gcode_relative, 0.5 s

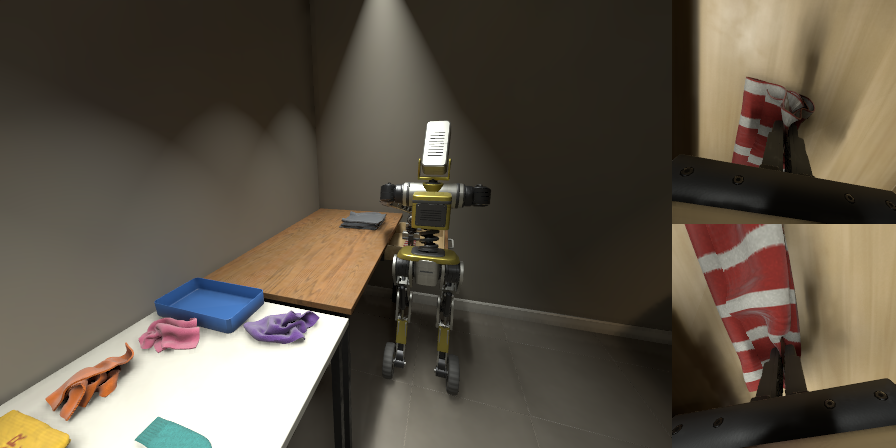R 335 112 708, 1 0 -100, -1 -100 0, 5. L 532 110 710, 0 -1 -100, 0 -100 1, 4. Base. Camera -1458 -6 1430, 90 32 -29, 33 -94 -3

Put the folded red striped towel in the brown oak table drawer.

T1 G91 G1 X0.1 Y0.6 Z2.0 A-0.2 B0.2 C0.1 S65.7
T2 G91 G1 X0.2 Y0.5 Z2.7 A-0.1 B0.1 C0.5 S65.7
